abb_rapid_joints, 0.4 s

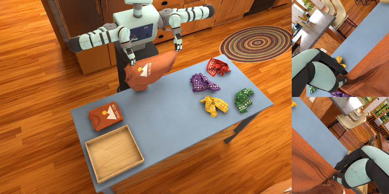R joints 92 84 -51 143 120 -109 117, 358 -192 1168, 0 0 -100, 100 1 0, 0, tips 12 37 103, 18 46 105, 3 44 104. L joints 101 74 -59 141 121 -113 128, 359 148 1169, 0 0 -100, -100 0 0, 0, tips 10 -38 102, 18 -46 105, 2 -47 105. Torso joints 283. Base. Camera 1202 -522 2098, -50 27 -82, 43 90 3
T_ROB_R: MoveAbsJ [92.0,84.2,-51.3,143.2,120.1,-108.9,116.7], vmax, fine, tool0;
T_ROB_R: g_MoveTo 0.0;
T_ROB_R: Set_thumb [12.0,36.7,102.7];
T_ROB_R: Set_index [17.9,46.3,104.6];
T_ROB_R: Set_middle [2.9,44.3,104.0];
T_ROB_L: MoveAbsJ [100.8,74.0,-59.0,141.2,121.3,-113.2,128.0], vmax, fine, tool0;
T_ROB_L: g_MoveTo 0.0;
T_ROB_L: Set_thumb [9.9,-38.0,101.6];
T_ROB_L: Set_index [17.6,-45.9,104.7];
T_ROB_L: Set_middle [2.4,-46.6,104.5];
Set_torso [283.0];
Set_base [0.0,0.0,0.0];

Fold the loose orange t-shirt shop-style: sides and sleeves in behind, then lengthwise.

T_ROB_R: MoveAbsJ [83.4,79.9,-51.7,139.4,109.3,-107.1,113.5], vmax, fine, tool0;
T_ROB_R: Set_thumb [15.8,58.1,91.3];
T_ROB_R: Set_index [16.5,29.9,96.6];
T_ROB_R: Set_middle [3.9,36.4,100.1];
T_ROB_L: MoveAbsJ [91.7,70.6,-59.0,137.4,110.7,-112.0,123.9], vmax, fine, tool0;
T_ROB_L: Set_thumb [15.7,-57.3,91.4];
T_ROB_L: Set_index [16.5,-29.9,96.7];
T_ROB_L: Set_middle [3.8,-39.1,100.6];
Set_torso [282.0];
Set_base [-0.1,0.1,0.0];
